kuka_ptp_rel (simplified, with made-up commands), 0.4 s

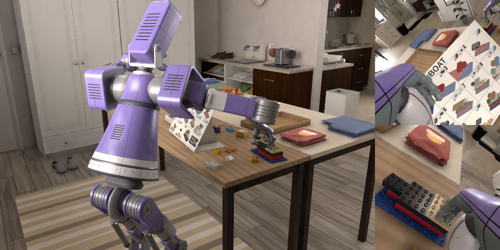R joints 76 72 -69 109 44 -74 83, 478 -376 880, -10 7 -99, 77 -63 -12, 67, tips 16 16 107, 21 97 125, 3 98 126, -10 40 66. L joints 115 45 -73 66 106 -77 -38, 611 223 1114, 0 0 -100, -51 86 0, 46, tips 15 -17 124, 23 -78 125, 6 -78 125, -10 -41 66. Torso joints 450. Base. Camera -1073 -834 1498, 83 47 -30, 48 -88 -3

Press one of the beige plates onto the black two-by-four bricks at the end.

R: PTP_REL {A1 1.08, A2 -1.47, A3 0.81, A4 -5.41, A5 1.55, A6 1.50, A7 -4.23}
R: SET_middle({middle_x 1.1, middle_y -0.7, middle_z -0.1})
L: GRIP(46.4)
